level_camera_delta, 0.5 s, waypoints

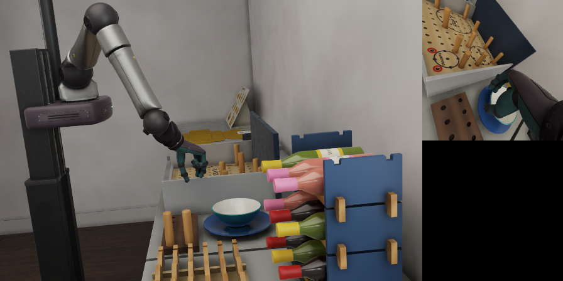R -91 385 1402, 5 100 5, 76 -7 65, 34, tips 15 22 125, 24 71 125, 7 71 125, -10 40 66, -21 39 60. Base. Camera 556, -2 19 98, 100 8 0

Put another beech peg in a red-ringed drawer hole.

R484526316502505497499t500500500i500499500m500500500r500500499l500500500 B500500500
